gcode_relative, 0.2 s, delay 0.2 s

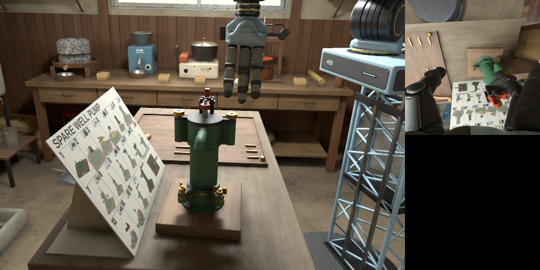R 574 193 1183, 2 8 -100, 36 93 8, 116, tips 0 -73 177, 30 125 157, 0 65 178, -30 124 157. Base. Camera 859 985 1392, -21 -90 -37, -98 21 2

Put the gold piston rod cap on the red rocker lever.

G91 G1 X-34.9 Y-10.5 Z-14.0 A-0.4 B0.0 C-1.0 S87.0
M100 (thumb) 0.0 5.0 -0.5
M100 (middle) 0.0 -6.9 -1.0
